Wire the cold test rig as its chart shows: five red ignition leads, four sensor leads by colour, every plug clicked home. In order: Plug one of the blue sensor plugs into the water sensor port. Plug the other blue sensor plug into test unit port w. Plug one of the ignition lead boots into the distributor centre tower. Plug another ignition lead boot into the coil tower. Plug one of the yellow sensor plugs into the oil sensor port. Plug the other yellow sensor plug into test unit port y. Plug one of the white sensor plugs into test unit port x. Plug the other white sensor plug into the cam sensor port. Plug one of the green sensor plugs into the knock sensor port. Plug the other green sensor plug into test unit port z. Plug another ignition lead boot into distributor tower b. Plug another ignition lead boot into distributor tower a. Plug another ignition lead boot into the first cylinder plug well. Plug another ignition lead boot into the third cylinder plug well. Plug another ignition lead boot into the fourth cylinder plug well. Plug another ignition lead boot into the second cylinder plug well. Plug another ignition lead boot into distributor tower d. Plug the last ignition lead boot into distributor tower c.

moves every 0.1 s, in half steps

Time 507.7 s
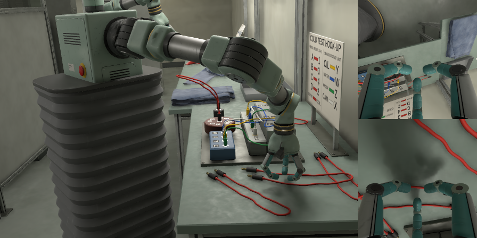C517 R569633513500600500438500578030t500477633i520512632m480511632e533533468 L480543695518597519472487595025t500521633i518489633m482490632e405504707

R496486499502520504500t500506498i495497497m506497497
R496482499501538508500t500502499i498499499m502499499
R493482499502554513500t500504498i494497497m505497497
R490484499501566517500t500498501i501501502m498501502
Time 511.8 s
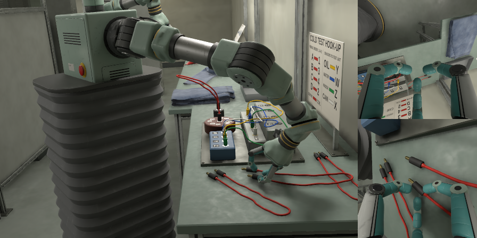C517 R552634525451581533567559454026t500479632i518511632m482511633e539537477 L480543695518597519472487595025t500521633i518489633m482490632e405504707

R495514503t500505500i497498500m504498500
R497508500i492495500
R497504500t500505500i496498500m504497500
R497504500t500504500i496498500m504498500
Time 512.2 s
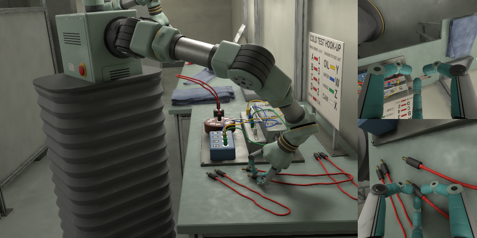C517 R552637525452581534566559454018t500483632i514508633m485508633e539539478 L480544695518597519472487595025t500521633i518489633m482490632e405504707

R497506500t500500499i498499498m502499498
Rt500502499i495497497m504498497
R498508499
R496508499t500503499i496498498
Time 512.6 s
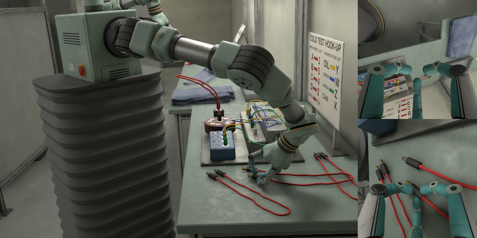C517 R552637525452581534566559454016t500483632i513507632m485507632e539539478 L480544695518597519472487595025t500521633i518489633m482490632e405504707

R496506499m504500498
R496498499
R496488499
R496476499
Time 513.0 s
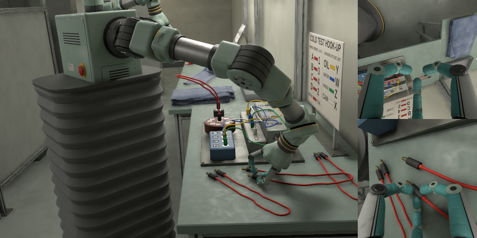C517 R552637525452581534566559454016t500483632i513507632m485507632e539539478 L480544695518597519472487595025t500521633i518489633m482490632e405504707

R497462497m504499498
R497452500i495498497m505498497
R497448500t500501499i494498496m506498497
R497452500t500502499
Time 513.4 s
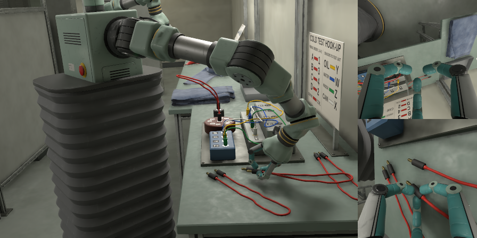C517 R552631525452581534567559454014t500485631i513506632m486507632e537535475 L480543695518597519472487595025t500521633i518489633m482490632e405504707

R497460500i493498496m507497496
R498474499t500502499i492498495m508497495
Rt500502499i491497495m509497495
Ri491498495
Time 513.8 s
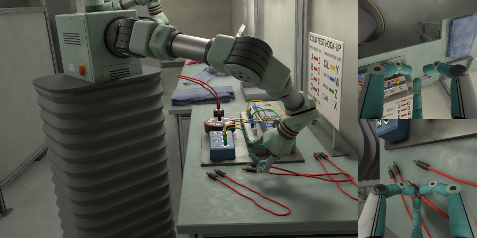C517 R552626525452581534567559454014t500486630i513506632m486507632e536533473 L480543695518597519472487595025t500521633i518489633m482490632e405504707

hold
Rt500501500i491498494
Rm509497494
R497484500
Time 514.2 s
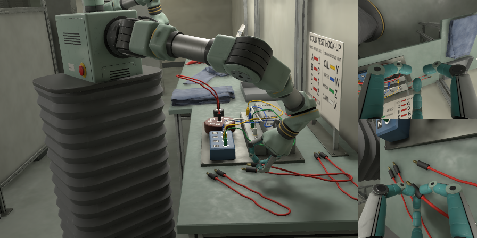C517 R552626525452581534566559454013t500487630i513506632m486507632e536533473 L480543695518597519472487595025t500521633i518489633m482490632e405504707

R499464502i490499494
R498428506501500496500
R495390512502496491500m510498494
R493362520506492484500
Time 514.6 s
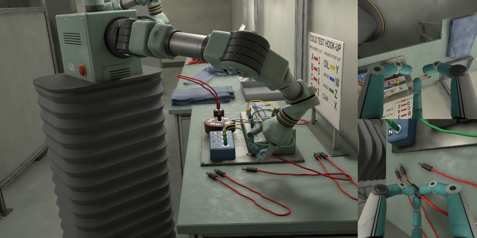C517 R552614526453582534568558455013t500487630i513506632m486507632e534529469 L480544695518597519472487595025t500521633i518489633m482490632e405504707

R491350529507488477500
R491350542508486472500t500501500i488499493m511497493
R488356555509486468500t500502500i487498492m512496492
R487364568510484467500t500503499i486497491m514496491
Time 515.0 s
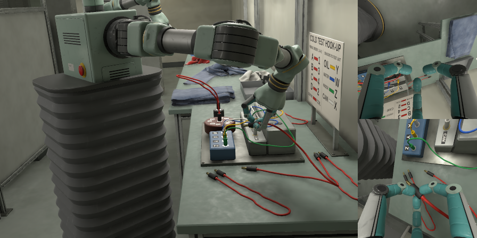C517 R551594531462586534578549462013t500487630i513506632m486507632e527523461 L480543695518597519472487595025t500521633i518489633m482490632e405504707

R487374578510482464500
R484386586510480461500
R484396596508478460500i486498490
R480410604508476457500e545478543 Le503502500
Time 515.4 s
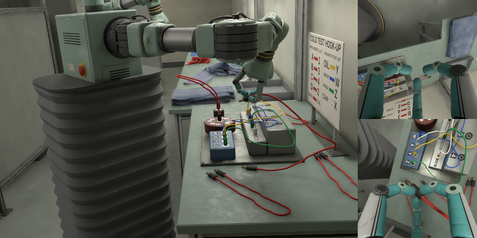C517 R550575545478591536590533473013t500487630i513506632m486507632e528520462 L480543695518597519472487595025t500521633i518489633m482490632e405504707

R481422609506476455500t500502500m514495490e554474557
R480434617506474453500e563470571
R480446619505474454500i485497490e568468584
R479460624503474453500
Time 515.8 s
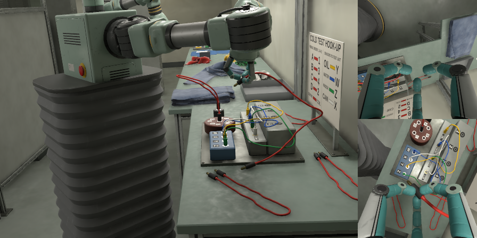C517 R548564563496593537599509487013t500487630i513506632m486507632e537516472 L480544695518597519472487595025t500521633i518489633m482490632e405504707

R479474624502474452500
R478488625500474450500m514496490
R478500625499474449500t500501500
R479512624497474451500
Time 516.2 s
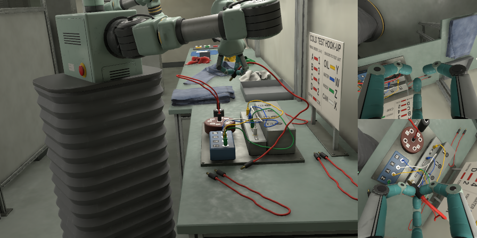C517 R545562586518591537598479503013t500487630i513506632m485507632e548511492 L480544695518597519472487595025t500521633i518489633m482490632e405504707

R479526621496474449500
R479540618495476451500m515496489
R480554614492476451500i485498489
R480568607490478453500
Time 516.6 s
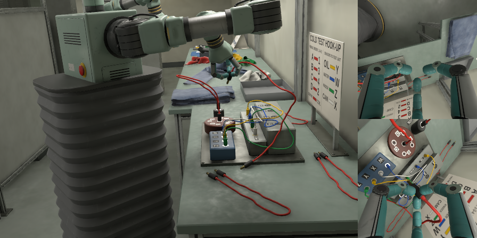C517 R542569605537585538587454518013t500487630i513506632m485507632e556511519 L480544695518597519472487595025t500521633i518489633m482490632e405504707

R483584601490478453500
R485600589491480455500
R485614576491482458500
R488626561488484461500
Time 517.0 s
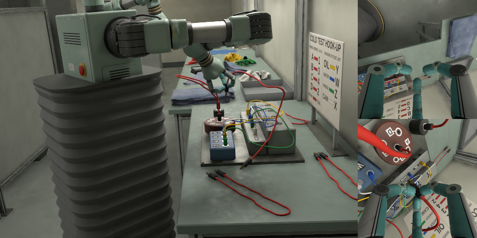C517 R541585620553576538571436529013t500487630i513507632m485507632e555521544 L480544695518597519472487595025t500521633i518489633m482490632e405504707

R490638546489486464500t500500501
R493632530492490472500
R496612515496494483500i484498489e474588533
R497578503
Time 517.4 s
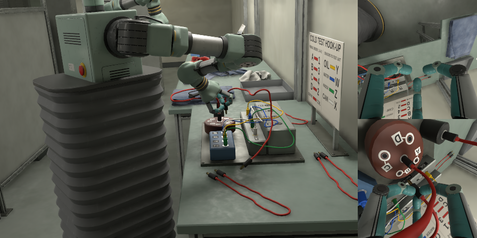C517 R540605626561570538560428536013t500487631i513507632m485507632e550539556 L480544695518597519472487595025t500521633i518489633m482490632e405504707

R500542497t500498502i486499491m514498491
Rt500506496i488494492m513494492
Rt500504497i491495494m510496494
hold
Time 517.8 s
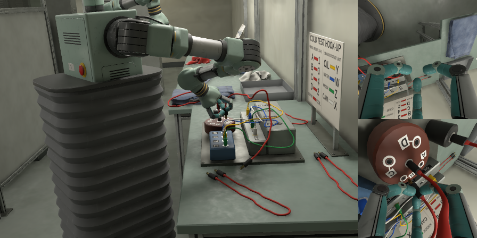C517 R540609626561569538559428536013t500487630i512507632m485506632e549543556 L480544695518597519472487595025t500521633i518489633m482490632e405504707

Rm511496494
Rt500503499
hold
R501496496
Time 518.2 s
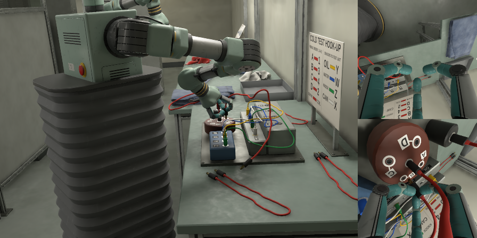C517 R540609626561569538559428536012t500487630i513507632m486505633e549543556 L480544695518597519472487595025t500521633i518489633m482490632e405504707

hold
R501496496
hold
hold
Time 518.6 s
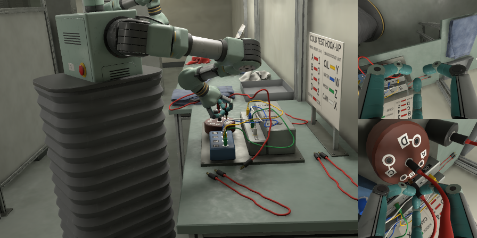C517 R540609625561569538559428536012t500487630i513507632m486505633e550542556 L480544695518597519472487595025t500521633i518489633m482490632e405504707

hold
hold
R498506490496500505500
R498512487492500509500
R500516487
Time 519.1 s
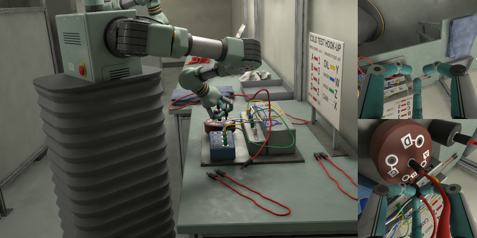C517 R540610624559572536561431538012t500487630i513507632m486505633e550542555 L480544695518597519472487595025t500521633i518489633m482490632e405504707

R503514490
R506512492t500504498i489495493m511496493
R508510494t500505498i488494493m513496492
R505508497t500506497i487493491m514495491
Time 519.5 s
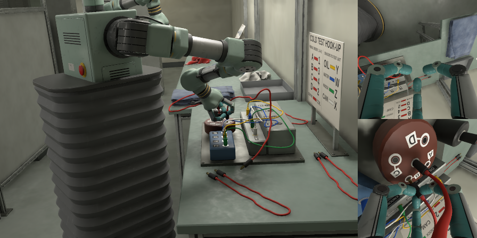C517 R541612624558573535562432539012t500488630i512507633m485506633e550543554 L480544695518597519472487595025t500521633i518489633m482490632e405504707

R503508497i486492490m515494490
R501510498500500500500t500507496
R500510497499500502500
R498508499495500509500
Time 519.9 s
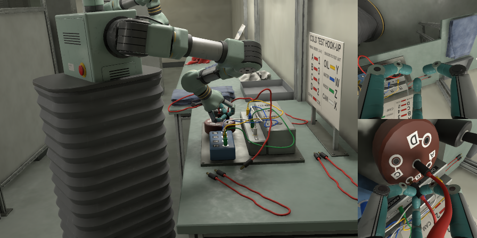C517 R541613624558573536562432539011t500489630i512507633m485505633e550544554 L480544695518597519472487595025t500521633i518489633m482490632e405504707

R497506497487500518500
R497506497484500525500
R497504497481500529500e507466504
R495504496481500531500
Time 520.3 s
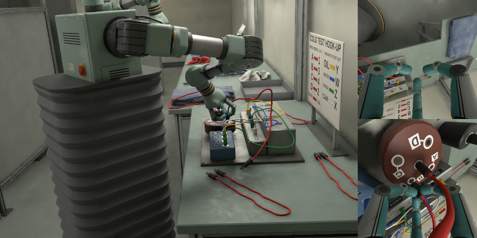C517 R541614624550581530569442543010t500491629i512507633m485506633e551540554 L480544695518597519472487595025t500521633i518489633m482490632e405504707

R494504498481500531500t500504498i486491489m516494489
R493506496480500533500
R493504496481500531500
R493504496481500531500
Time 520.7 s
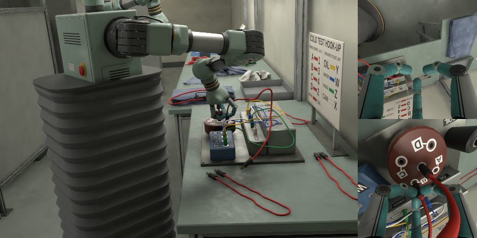C517 R540615623536591521577459548010t500491629i512507633m485505633e552535554 L480544695518597519472487595025t500521633i518489633m482490632e405504707

R494502498483500530500
R494502498488500524500
R494500498493500515500i485492490m516495490
Rt500505497
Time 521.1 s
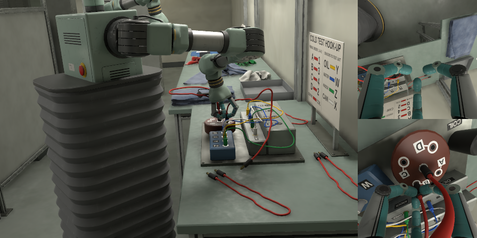C517 R540615623524596514582473550010t500491630i513506633m485505633e552533554 L480544695518597519472487595025t500521633i518489633m482490632e405504707

R493500496
hold
hold
hold
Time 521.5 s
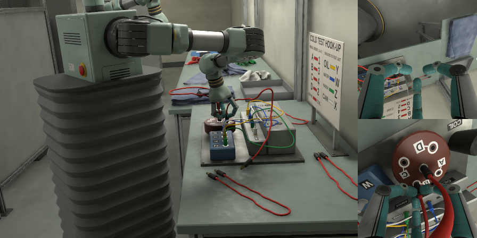C517 R540615623523596514582473551010t500491630i513507633m485505633e552533555 L480544695518597519472487595025t500521633i518489633m482490632e405504707

Rt500504497
R495502496498500506500t500503498i487493491m514495491
R495502496494500510500t500498500i493497495m508499495
R498500499490500518500t500492502i501501498m501503498
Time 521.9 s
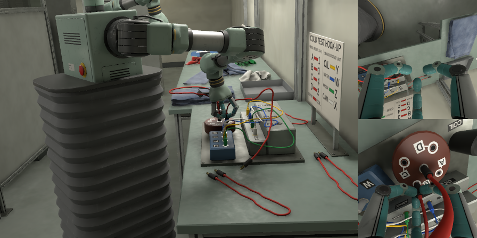C517 R540615623520597512583476551011t500490630i513507633m485505633e552533555 L480544695518597519472487595025t500521633i518489633m482490632e405504707

R502500501488500521500t500491502i504503499m498504499
R507498504486500522500t500493502m498504500
R512496505489500519500i503502500m499504500
R512496505493500515500m499503501
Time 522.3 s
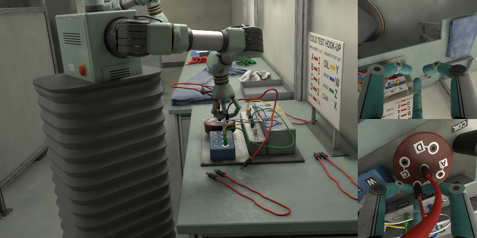C517 R541615624509599505585490552022t500482632i517509632m484510632e551533556 L480544695518597519472487595025t500521633i518489633m482490632e405504707

Ri500500501
hold
R500496497499500502500i499500500
R498496496t500505500i495497500m504497500
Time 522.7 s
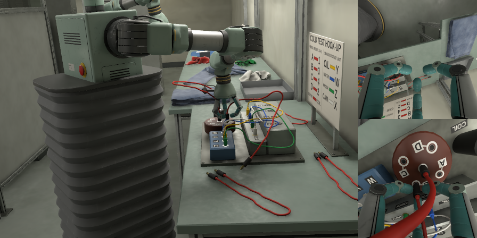C517 R541615624506600504585493552022t500482632i516509633m483511633e551533557 L480544695518597519472487595025t500521633i518489633m482490632e405504707

hold
Ri495497500m504497500
Rt500504500i495497500m505497500
Rt500502498i495497497m505497497
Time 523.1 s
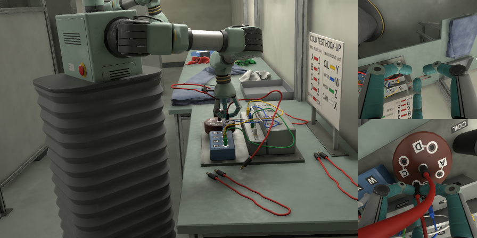C517 R541615624506600503585493552012t500486633i512507634m487508634e551533557 L480544695518597519472487595025t500521633i518489633m482490632e405504707

Rt500510493i485492488m515491488
Rt500517487i477487478m523487478
Rt500519485i475486475m525486475
R498498496m524486477
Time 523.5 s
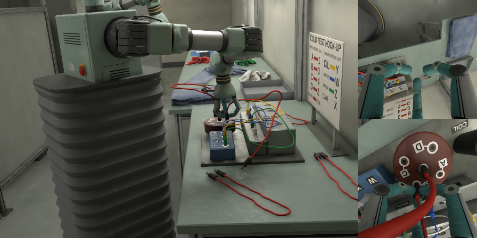C517 R541615624506600503585493552010t500487632i511506633m489507632e551533557 L480544695518597519472487595025t500521633i518489633m482490632e405504707

R498498496
R497500495
R497504495
R497510495
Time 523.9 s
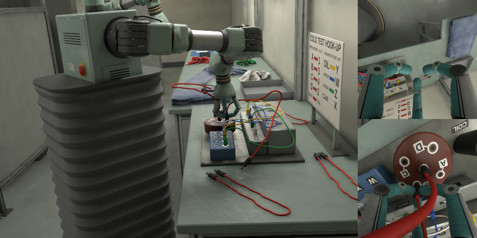C517 R541615624506600503585493552010t500487632i511506632m489507632e551533557 L480544695518597519472487595025t500521633i518489633m482490632e405504707

R497516495
R497520495
R498524496
R497524495
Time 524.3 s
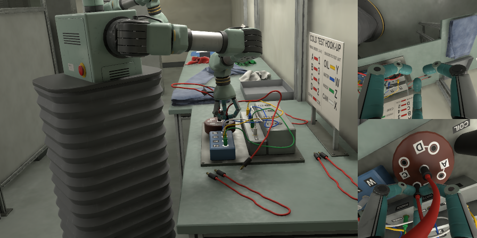C517 R541617624506600504585493552010t500487632i511506632m489507632e551534557 L480544695518597519472487595025t500521633i518489633m482490632e405504707

R497522495
hold
hold
R497514495
R497508495
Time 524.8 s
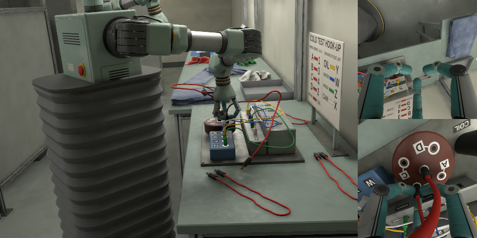C517 R541617624507600504585492552010t500487632i511507632m489508632e551534557 L480544695518597519472487595025t500521633i518489633m482490632e405504707

R497504495
R497500495
R497498495
hold
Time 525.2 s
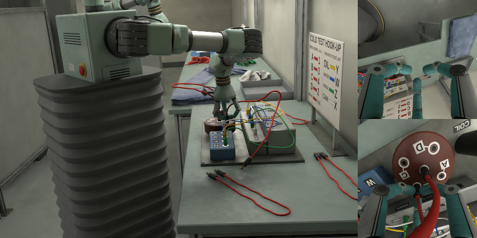C517 R541617624506600503585493552010t500487632i511506632m489507632e551534557 L480544695518597519472487595025t500521633i518489633m482490632e405504707

hold
R497498495t500518486i476486476
Rt500513490i481489483m518489484
Rt500503496i493496494m507495494
Rt500496501i503502500m497501500
Rt500495501i504503500m496502500
Rt500495501i504503500m496502500
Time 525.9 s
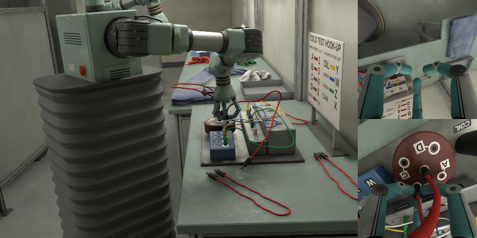C517 R540617624506600503585493552015t500484632i513508632m486508632e551534557 L480544695518597519472487595025t500521633i518489633m482490632e405504707

Rt500498500i503502500m497501500
Ri501500500m498500501
R500496497t500499500i501500500m498501501
R500484497
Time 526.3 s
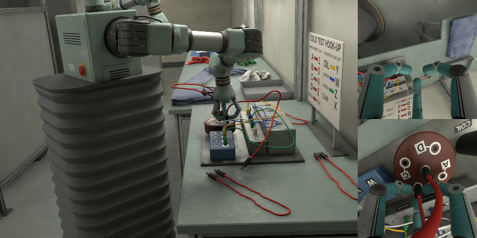C517 R540617624506600503585493552021t500482632i516509632m483509633e551534557 L480544695518597519472487595025t500521633i518489633m482490632e405504707

R497468497m498501500
R495444496
R494422495
R498392493500498500500
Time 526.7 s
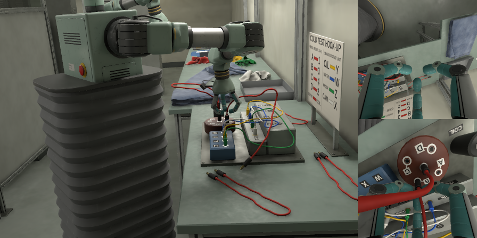C517 R540608624506600504585493552023t500481633i516509632m482510633e552529556 L480544695518597519472487595025t500521633i518489633m482490632e405504707

R499368492500496500500m501500500
R503352487501490498500
R506348484500486497500
R509348477500482497500
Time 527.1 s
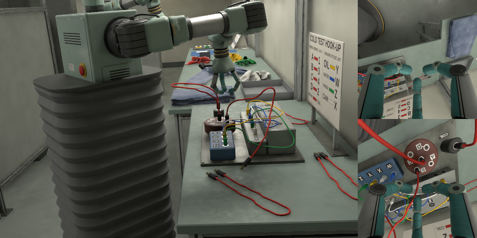C517 R540586622507600504582492557023t500481633i516509632m483510633e553514553 L480544695518597519472487595025t500521633i518489633m482490632e405504707

R513350469498480496500m501499500
R517354462500476494500
R522358453500474494500
R528366442498470493500
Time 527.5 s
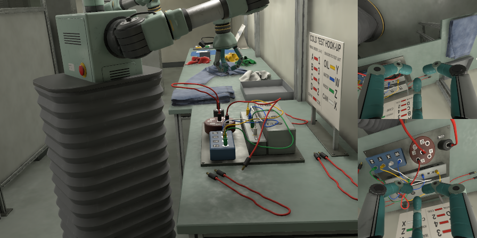C517 R544562616509599505574489567022t500481633i516509632m483509633e552498546 L480544695518597519472487595025t500521633i518489633m482490632e405504707

R531374432498466493500
R536386423498462490500
R540398416498460490500
R545414407498456487500
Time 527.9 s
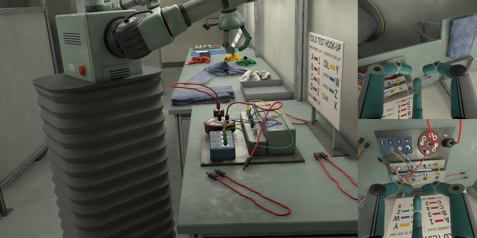C517 R550544605513599507558487581022t500481633i516509632m484509633e551488532 L480544695518597519472487595025t500521633i518489633m482490632e405504707

R549430402496454486500
R551450396494450485500e499520402
R552470395493450486500
R550496398492448485500
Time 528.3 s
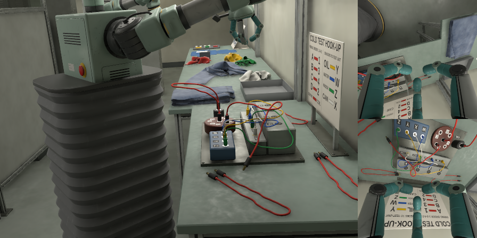C517 R557537591518598509535485592022t500481633i516509632m484509633e550489516 L480544695518597519472487595025t500521633i518489633m482490632e405504707

R546518405492448485500
R534534429493456486500
R522540453495468490500
R509530477
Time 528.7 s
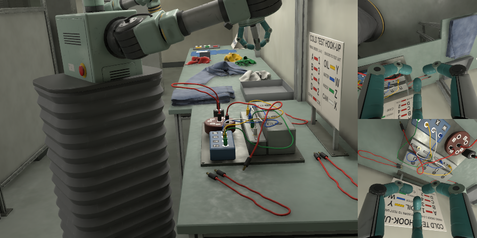C517 R564541578523597511510487599022t500481633i516509632m484509633e550498503 L480543695518597519472487595025t500521633i518489633m482490632e405504707

R502516491
hold
hold
hold
hold
